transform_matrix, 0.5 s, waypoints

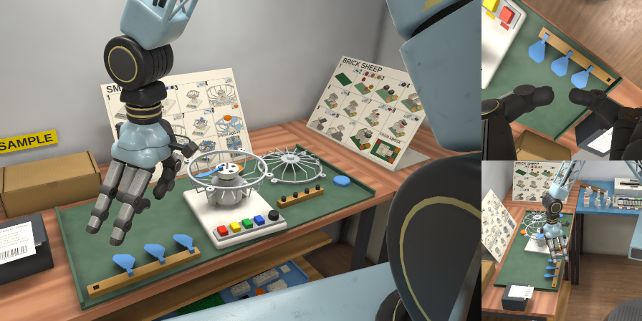R 582 199 154, 3 2 -100, -69 72 -1, 19, tips 0 -22 157, 30 124 157, 0 20 160, -30 119 162. Camera -49 235 566, 84 -29 -46, -32 -95 1
matrix: -0.722 -0.691 0.033 0.582 -0.691 0.723 0.021 0.199 -0.039 -0.008 -0.999 0.154; gripper: 0.019; thumb: 0.000 -0.022 0.157; index: 0.030 0.124 0.157; middle: 0.000 0.020 0.160; ring: -0.030 0.119 0.162

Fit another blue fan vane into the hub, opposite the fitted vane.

matrix: -0.955 -0.295 0.012 0.539 -0.295 0.955 0.019 0.257 -0.017 0.014 -1.000 0.087; middle: 0.000 0.019 0.160; ring: -0.030 0.124 0.156
